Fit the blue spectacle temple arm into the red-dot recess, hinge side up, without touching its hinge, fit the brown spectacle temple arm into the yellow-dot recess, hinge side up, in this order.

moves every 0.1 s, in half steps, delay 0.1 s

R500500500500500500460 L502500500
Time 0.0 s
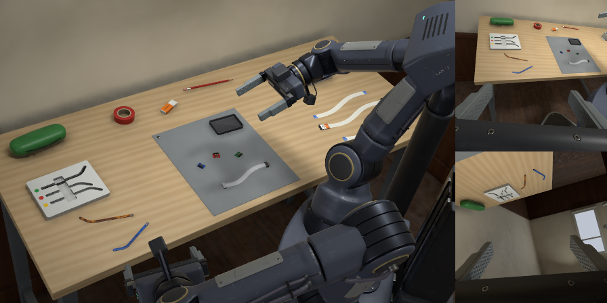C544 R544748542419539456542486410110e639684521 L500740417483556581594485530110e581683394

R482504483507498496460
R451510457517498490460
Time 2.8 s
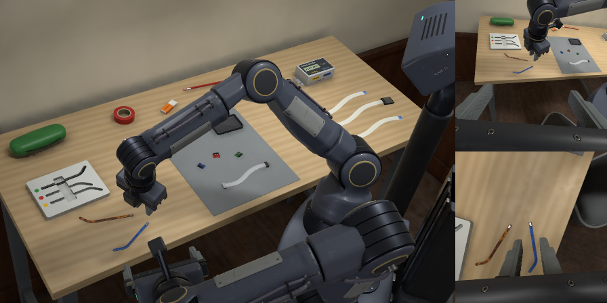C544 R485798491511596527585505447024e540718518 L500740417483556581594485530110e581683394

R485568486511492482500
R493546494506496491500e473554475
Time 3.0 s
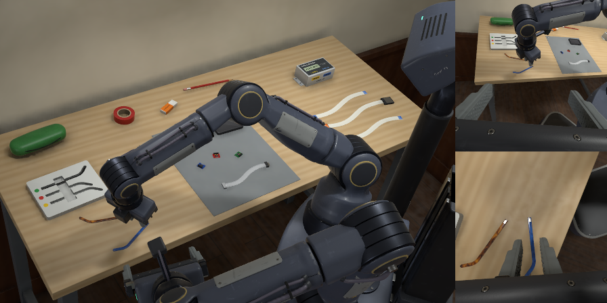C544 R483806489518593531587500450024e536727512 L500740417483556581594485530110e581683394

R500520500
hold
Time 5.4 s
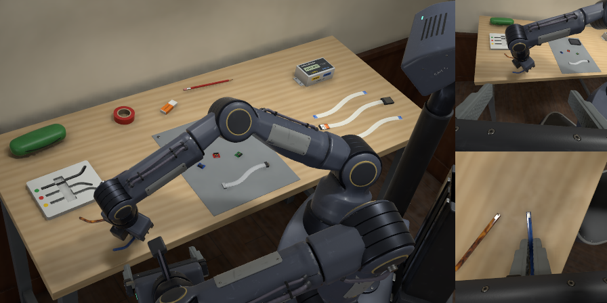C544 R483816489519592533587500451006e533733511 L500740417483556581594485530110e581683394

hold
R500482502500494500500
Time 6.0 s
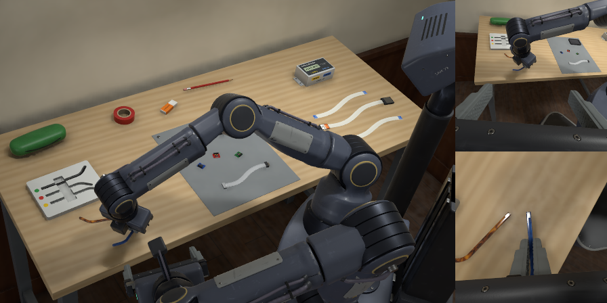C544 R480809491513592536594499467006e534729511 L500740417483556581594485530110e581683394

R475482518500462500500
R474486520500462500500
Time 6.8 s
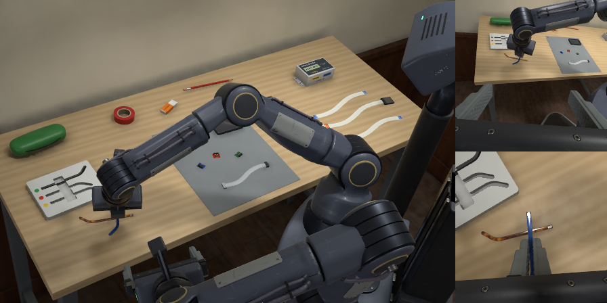C544 R469804498492592537597499523006e536726517 L500740417483556581594485530110e581683394

R480494516500464502500
R480496516498464501500
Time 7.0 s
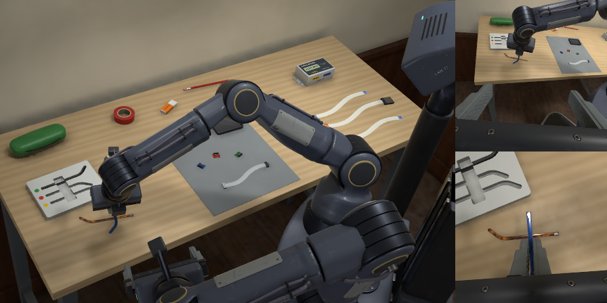C544 R467804499487592536593499536006e536725519 L500740417483556581594485530110e581683394

R480496516500462500500
R482496516500462500500
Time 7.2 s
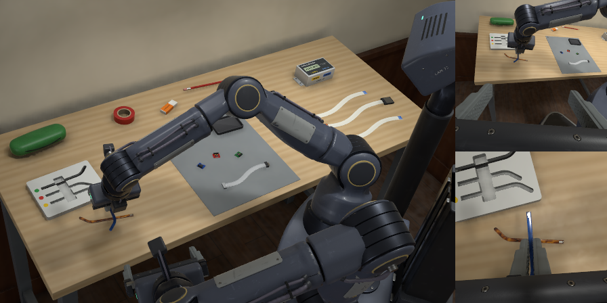C544 R464804501482593533587499549006e537724522 L500740417483556581594485530110e581683394

R482496514500462500500
R482498514500462500500e502504532
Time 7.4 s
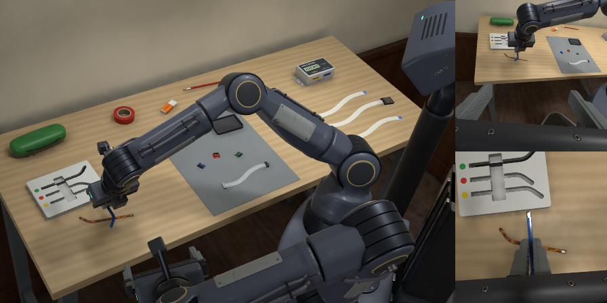C544 R462804502478593531579499562006e537723525 L500740417483556581594485530110e581683394

R480496514500464500500
R482498516500464500500
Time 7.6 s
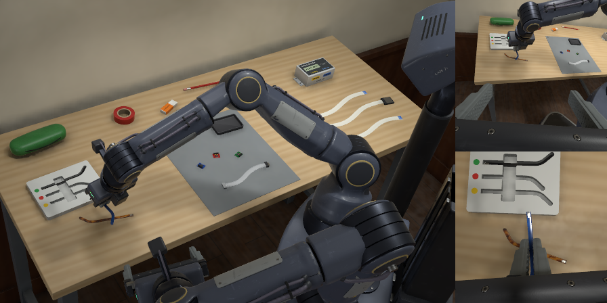C544 R460803504474593527570498572006e538724528 L500740417483556581594485530110e581683394

R482498516500462500500
R482498516500464500500
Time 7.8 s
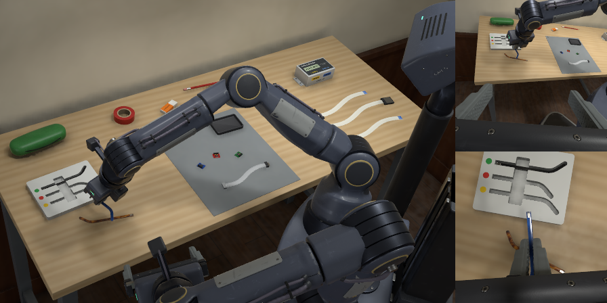C544 R457803505470593523558498581006e538724531 L500740417483556581594485530110e581683394

R480498514500464502500
R480500514500464502500
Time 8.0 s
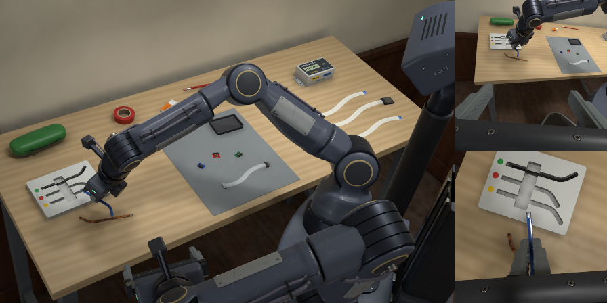C544 R455803507467592519546499589006e538725534 L500740417483556581594485530110e581683394

R482500516500464500500
R480500514500462500500
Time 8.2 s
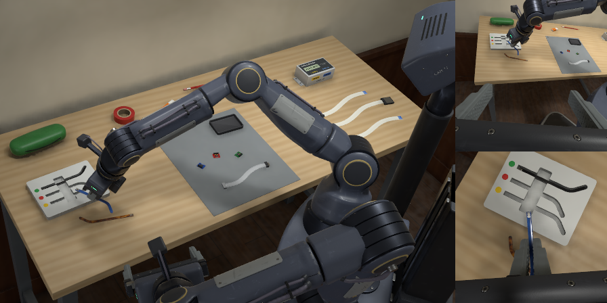C544 R452803508465592514534498594006e539726537 L500740417483556581594485530110e581683394

R480500514500462500500
R482500516500464500500e497528530
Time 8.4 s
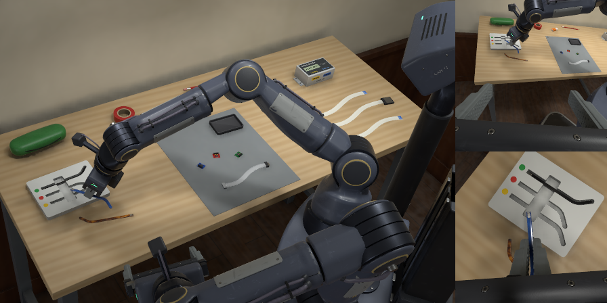C544 R450804509463593509520498598006e538728540 L500740417483556581594485530110e581683394

R479500518500464500500
R480502516500462500500
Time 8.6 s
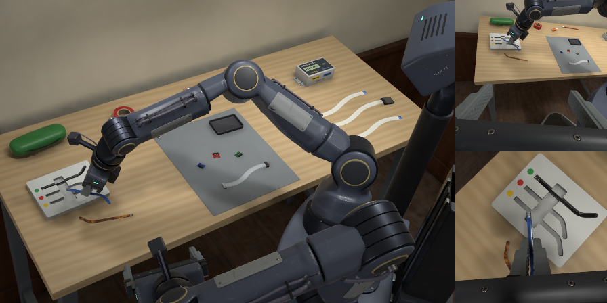C544 R448804511463593504506498600006e538731543 L500740417483556581594485530110e581683394

R478502515500462502500
R477502517500464502500
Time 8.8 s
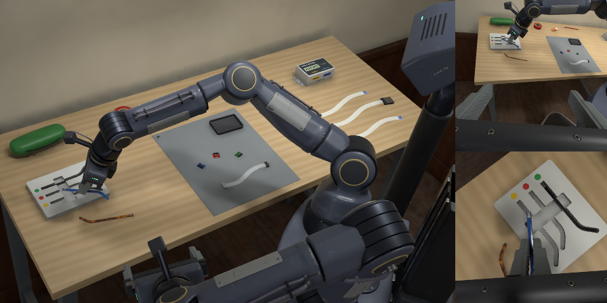C544 R445804513462593499492498600006e538734545 L500740417483556581594485530110e581683394

R477504517500462500500
R475506518500462500500
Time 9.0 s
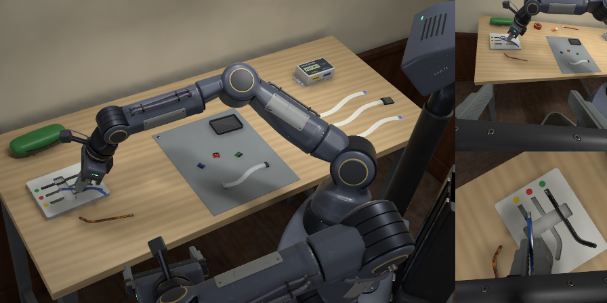C544 R442805515463593493478498597006e537738546 L500740417483556581594485530110e581683394

R473506518500462500500
R470508519502462500500
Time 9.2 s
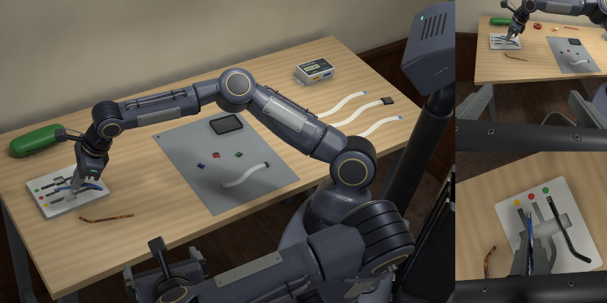C544 R439806517465593488464499593006e535743546 L500740417483556581594485530110e581683394

R472514520501464502500
R478522515500470502500
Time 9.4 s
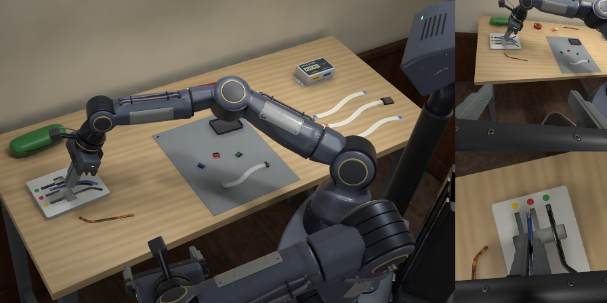C544 R436807519466593483452498587006e533748543 L500740417483556581594485530110e581683394

R485526511500476502500
R495518505
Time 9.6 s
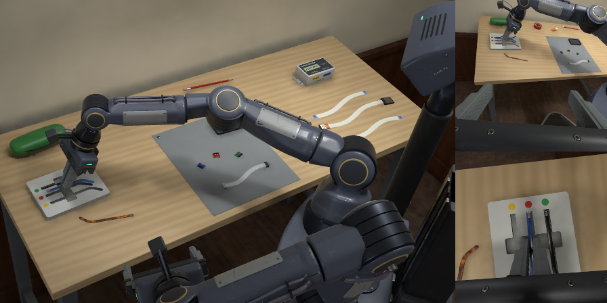C544 R434810520468592480443498582006e531753540 L500740417483556581594485530110e581683394

R501504504502496500500
hold
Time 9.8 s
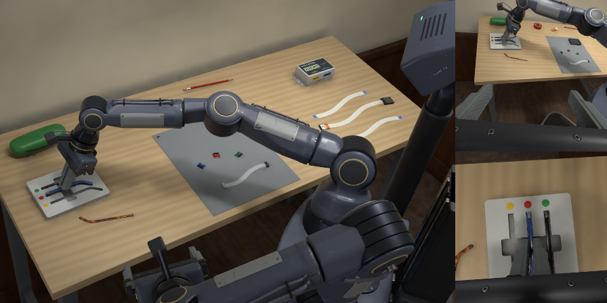C544 R433811520468592480442498582006e531754539 L500740417483556581594485530110e581683394

hold
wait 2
R502498499
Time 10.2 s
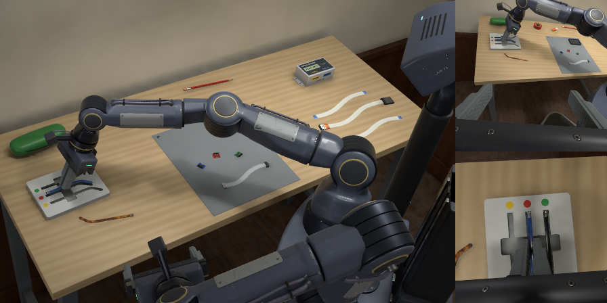C544 R433811520468593480442498581006e530754539 L500740417483556581594485530110e581683394

R504498499
hold
